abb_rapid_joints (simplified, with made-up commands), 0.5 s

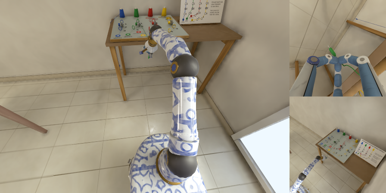R joints 11 42 25 56 -22 46 9, 788 20 699, 62 4 -78, 78 4 62, 0, tips 0 -6 135, 7 4 135, -6 4 136. Torso joints 107. Base. Head -6 51. Camera 15 142 1126, 62 -7 -78, -11 -99 0
MoveAbsJ [11.3,42.4,25.3,56.4,-21.9,46.2,8.7], v10, fine, tool0;
g_MoveTo 0.0;
Set_thumb [0.0,-6.0,134.9];
Set_index [7.0,4.2,135.2];
Set_middle [-5.7,4.0,135.7];
Set_torso [107.4];
Set_base [0.0,0.0,0.0];
Set_head [-6.5,51.4];

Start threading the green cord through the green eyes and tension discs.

MoveAbsJ [11.3,42.5,25.1,57.0,-21.9,45.6,8.7], v40, fine, tool0;
g_MoveTo 0.5;
Set_thumb [0.0,1.2,129.8];
Set_index [-2.1,-1.3,128.8];
Set_middle [3.8,-2.6,128.4];
Set_torso [123.5];
Set_base [0.1,0.2,0.0];
Set_head [-6.4,51.4];
